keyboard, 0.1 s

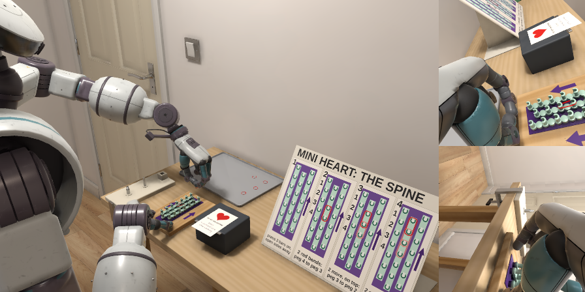R -227 803 1148, 52 62 59, -71 -7 70, 43, tips 13 15 151, 21 103 153, 8 55 93. L -108 770 1291, 1 100 -9, -86 6 50, 0, tips 24 -50 133, 31 -62 135, 9 -56 79. Camera 832, -2 44 90, 100 5 0

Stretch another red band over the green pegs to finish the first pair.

R> x15 L> d11 f3 w21 q2 thumb 0 -2 -1 index 1 1 -1
